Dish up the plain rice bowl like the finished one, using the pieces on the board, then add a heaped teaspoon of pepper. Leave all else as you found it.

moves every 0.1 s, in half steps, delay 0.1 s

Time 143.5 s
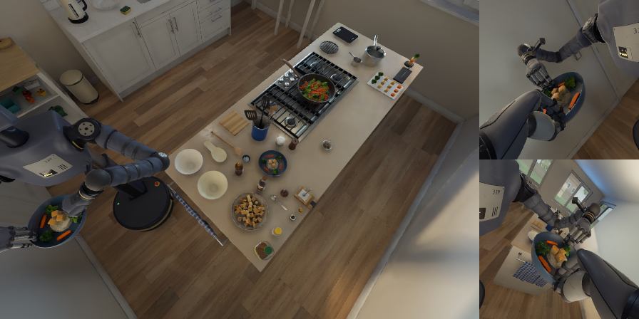C565 R316705265520597514580476555000t515540624i520553626m504553626r487559621l472549609e225711237 L357705291479597488583524550000t515457623i523443625m506443625r490457556l478458551e414723351

B526501523
B520501517
R493496503 L495496503500502500500 B515501512
B510501508
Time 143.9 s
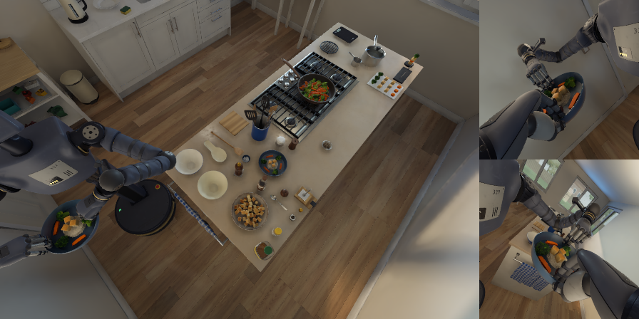C565 R329705259519597515575476561000t515540624i520553626m504553626r487559621l472549609e239711226 L367705288480597486580524555000t515457623i523443625m506443625r490457556l478458551e420723352

hold
Lt500481491i499512496m499510496
hold
L497496505
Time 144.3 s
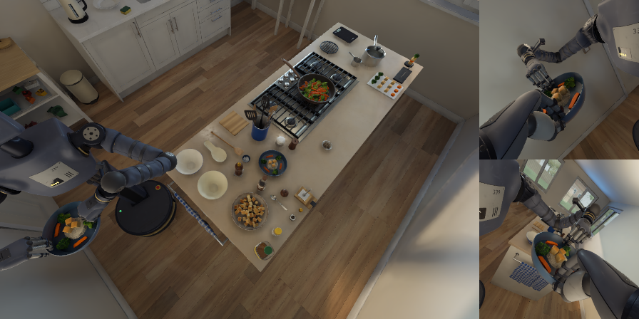C565 R328705259519597515576476561000t515540624i520553626m504553626r487559621l472549609e240711225 L367705288480597486580524555000t515457623i525443625m505443625r490457556l478458551e421723351

Li497510496
hold
hold
Li498511495
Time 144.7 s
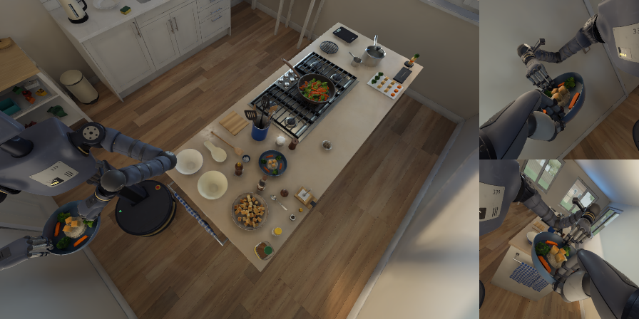C565 R329705259519597515575476561000t515540624i520553626m504553626r487559621l472549609e240711225 L367705288480597486580524555000t514457623i524443625m505443625r490457556l478458551e421723352

hold
hold
B500500500
B502500500
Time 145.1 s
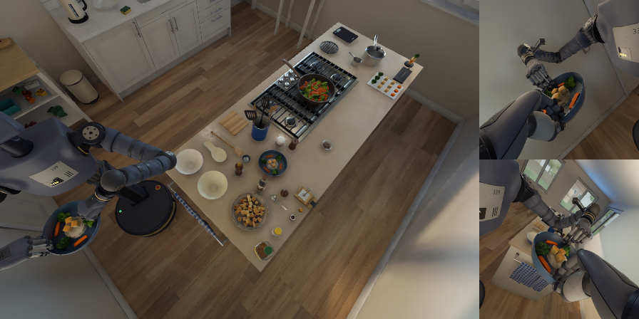C565 R329705259519597515575476561000t515540624i520553626m504553626r487559621l472549609e241711225 L367705288480597486580524555000t514457623i524443625m505444625r490457556l478458551e421723352

B506500501
B510500501
Rt503521491i500486494m500493496r500497498 B515500499
B520500499
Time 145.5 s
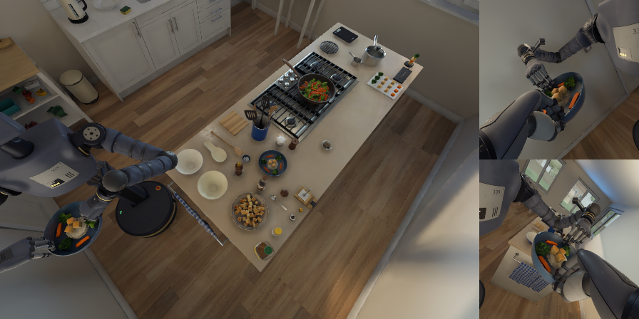C565 R332705257519597515574476562000t515540624i521553626m504553626r487559621l472549609e245711221 L370705286481597486579524556000t514457623i524443625m505443625r490457556l478458551e423723350

B525500498
Ri498488495r500498499 B529500498
B533499498
B537499498
